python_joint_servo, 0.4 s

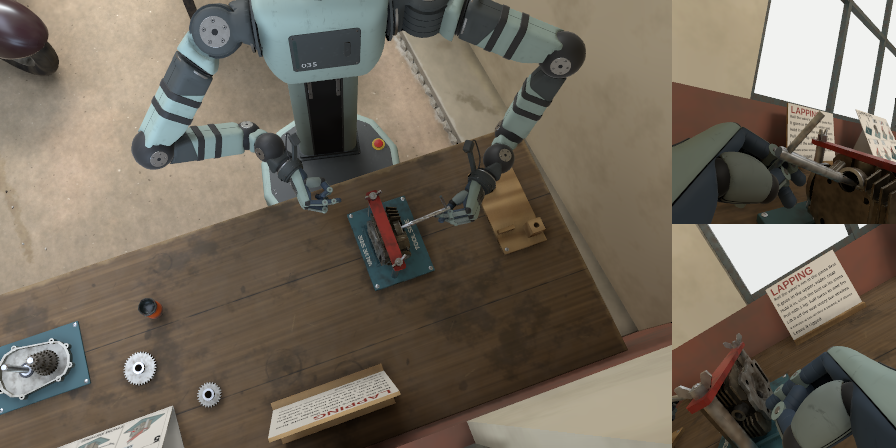R joints 51 44 56 131 -68 25 -70, 379 -13 100, 28 94 -17, 96 -29 -1, 0, tips 17 37 67, 15 40 104, 5 37 62, -8 34 55. L joints 89 65 24 105 -63 -13 -45, 453 209 108, 20 -93 -30, -91 -6 -40, 0, tips 12 -52 97, 18 -36 103, 4 -26 96, -9 -37 46. Torso joints 770. Base. Camera 834 -46 1335, -31 2 -95, 13 99 -2
right.servo_j([0.882, 0.774, 0.981, 2.288, -1.188, 0.442, -1.218])
right.gripper.move(0.000)
right.move_thumb(0.017, 0.037, 0.067)
right.move_index(0.015, 0.040, 0.104)
right.move_middle(0.005, 0.037, 0.062)
right.move_ring(-0.008, 0.034, 0.055)
left.servo_j([1.550, 1.126, 0.412, 1.836, -1.104, -0.227, -0.788])
left.gripper.move(0.000)
left.move_thumb(0.012, -0.052, 0.097)
left.move_index(0.018, -0.036, 0.103)
left.move_middle(0.004, -0.026, 0.096)
left.move_ring(-0.009, -0.037, 0.046)
torso.move(0.770)
base.move(0.000, 0.000, 0.000)

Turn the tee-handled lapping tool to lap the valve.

right.servo_j([0.882, 0.774, 0.981, 2.287, -1.187, 0.441, -1.217])
right.move_thumb(0.018, 0.037, 0.068)
left.servo_j([1.511, 1.099, 0.435, 1.821, -1.137, -0.212, -0.790])
left.move_thumb(0.020, -0.072, 0.081)
left.move_index(0.014, -0.021, 0.093)
left.move_middle(0.003, -0.023, 0.094)
left.move_ring(-0.009, -0.036, 0.047)
